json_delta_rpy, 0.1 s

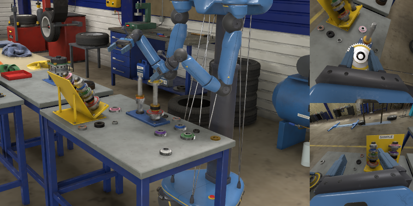R 460 -357 393, 91 28 -31, 30 -95 0, 94. L 384 -66 269, 19 -72 -67, -96 -26 0, 43. Base. Camera 1770 1694 815, -59 -75 -30, -79 62 1

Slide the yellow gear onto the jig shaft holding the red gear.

{"left": {"position": {"x": -0.3, "y": 0.1, "z": -9.6}, "grip": 0.36}}
